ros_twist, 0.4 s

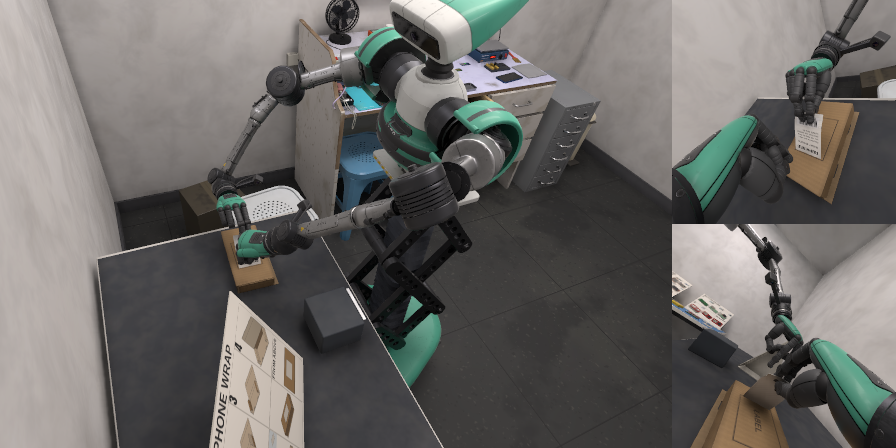R 488 -32 97, 2 82 -58, 3 58 82, 0, tips 15 42 123, 24 53 126, 7 54 124, -10 43 56, -22 42 51. L 484 59 108, -3 -19 -98, -74 67 -11, 0, tips 21 -44 80, 18 -48 124, 6 -43 74, -10 -40 66, -22 -39 59. Base. Camera 676 828 995, -34 -64 -69, -91 40 9

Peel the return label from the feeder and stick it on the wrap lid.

right_twist: {linear: {x: -0.002, y: -0.049, z: -0.044}, angular: {x: 0.00, y: 0.00, z: 0.00}}
right_gripper: {position: 0.000}
right_thumb: {thumb_x: 0.000, thumb_y: 0.000, thumb_z: 0.000}
right_index: {index_x: 0.000, index_y: 0.000, index_z: 0.000}
right_middle: {middle_x: 0.000, middle_y: 0.000, middle_z: 0.000}
right_ring: {ring_x: 0.000, ring_y: 0.000, ring_z: 0.000}
right_little: {little_x: 0.000, little_y: 0.000, little_z: 0.000}
left_twist: {linear: {x: 0.000, y: 0.000, z: 0.000}, angular: {x: 0.00, y: 0.00, z: 0.00}}
left_gripper: {position: 0.000}
left_thumb: {thumb_x: 0.000, thumb_y: 0.000, thumb_z: 0.000}
left_index: {index_x: 0.000, index_y: 0.000, index_z: 0.000}
left_middle: {middle_x: 0.000, middle_y: 0.000, middle_z: 0.000}
left_ring: {ring_x: 0.000, ring_y: 0.000, ring_z: 0.000}
left_little: {little_x: 0.000, little_y: 0.000, little_z: 0.000}
cmd_vel: {linear: {x: 0.000, y: 0.000}, angular: {z: 0.000}}
